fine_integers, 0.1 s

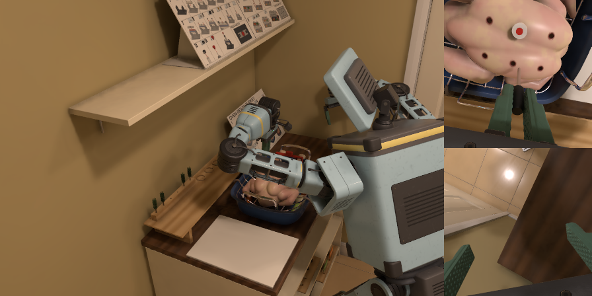R 593 -204 226, -27 -10 -96, 21 96 -16, 110. L 419 300 265, 5 6 -100, -62 78 1, 13. Base. Camera -855 936 1097, 82 -29 -49, -36 -93 -7
59264,-20359,22558,-3400,-28523,1872,10994,41936,30039,26511,-10123,29044,550,1324,0,0,0

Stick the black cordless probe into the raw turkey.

59261,-20372,22560,-3402,-28523,1870,10994,41950,29785,26507,-10109,28991,506,1069,-5,-7,-1
